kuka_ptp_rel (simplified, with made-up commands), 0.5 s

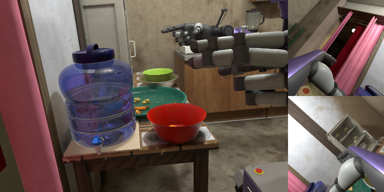R joints -20 25 20 139 45 -25 76, 633 -423 363, 67 74 -3, 74 -66 9, 122, tips 26 -19 216, 27 182 217, 11 76 130, -17 70 116, -37 68 104. L joints -10 13 5 134 -2 -23 84, 712 377 329, 83 -55 -13, -55 -75 -36, 168, tips 26 19 216, 41 -182 218, 11 -183 219, -17 -70 116, -38 -68 108. Torso joints 403. Camera 891 861 427, -2 -95 -31, -100 5 -8

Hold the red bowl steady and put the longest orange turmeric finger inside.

R: PTP_REL {A1 0.74, A2 7.77, A3 -3.21, A4 -3.48, A5 2.48, A6 5.24, A7 -4.61}
R: GRIP(83.6)
R: SET_thumb({thumb_x -0.1, thumb_y 22.6, thumb_z 0.9})
R: SET_index({index_x -0.4, index_y -26.7, index_z 1.1})
L: PTP_REL {A1 -0.17, A2 1.87, A3 -1.05, A4 0.46, A5 -0.25, A6 -0.79, A7 -1.33}
L: GRIP(129.6)
L: SET_thumb({thumb_x 0.3, thumb_y -19.9, thumb_z 1.0})
L: SET_index({index_x 0.0, index_y 24.8, index_z 0.5})
L: SET_middle({middle_x -0.1, middle_y 21.9, middle_z -0.1})
L: SET_little({little_x 0.5, little_y 0.4, little_z -1.5})
